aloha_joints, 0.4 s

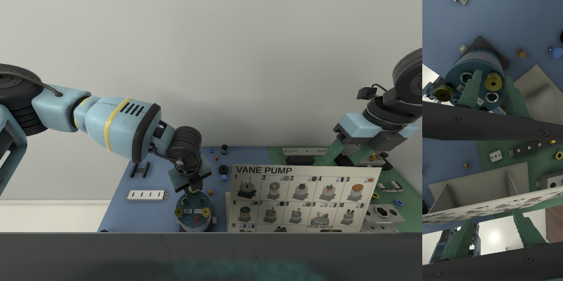R joints 136 71 -116 127 106 -92 54, 324 -331 321, 0 0 -100, -1 -100 0, 60. L joints 108 21 -113 119 -91 68 -53, 320 57 162, 0 -1 -100, 50 -86 1, 33. Torso joints 517. Base. Head 0 46. Camera 92 0 623, 70 0 -72, 0 -100 0
[1.877, 0.368, -1.974, 2.081, -1.592, 1.187, -0.929, 0.30, 2.373, 1.241, -2.022, 2.208, 1.852, -1.603, 0.936, 0.55, 0.517, 0.000, 0.000, 0.000, 0.000, 0.800]

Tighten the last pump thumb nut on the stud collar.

[1.869, 0.371, -1.964, 2.082, -1.596, 1.198, -0.031, 0.30, 2.374, 1.240, -2.022, 2.208, 1.853, -1.603, 0.936, 0.55, 0.517, 0.000, 0.000, 0.000, 0.000, 0.800]
